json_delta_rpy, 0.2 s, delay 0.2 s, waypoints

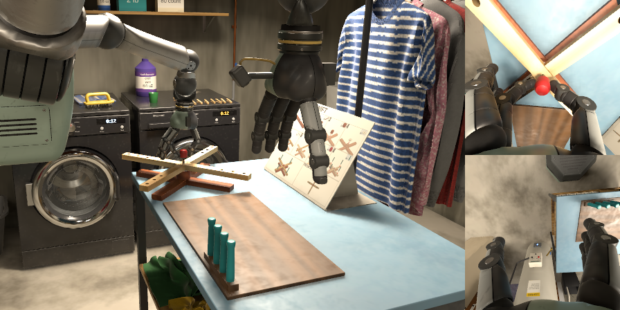R 415 -336 379, 0 0 -100, 0 100 0, 126, tips 0 -75 145, 23 74 147, 0 74 147, -23 74 147. L 525 602 107, -3 -2 -100, 100 1 -3, 19, tips 0 19 144, 23 -78 145, 0 -17 146, -23 -77 145. Base. Camera 82 -922 580, 36 89 -29, 93 -37 2

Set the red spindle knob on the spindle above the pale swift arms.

{"right": {"position": {"x": 0.4, "y": -0.1, "z": -0.2}, "rotation": {"roll": 0.0, "pitch": -0.1, "yaw": 0.0}}, "left": {"position": {"x": 0.0, "y": -0.2, "z": -11.7}, "grip": 0.03, "thumb": {"thumb_x": 0.0, "thumb_y": -10.5, "thumb_z": -3.5}, "index": {"index_x": 0.0, "index_y": 0.2, "index_z": 0.0}, "middle": {"middle_x": 0.0, "middle_y": 17.5, "middle_z": -6.8}, "ring": {"ring_x": 0.0, "ring_y": -0.1, "ring_z": -0.1}}, "base": {"forward": -0.1, "left": -0.5, "turn_left": 0.0}}
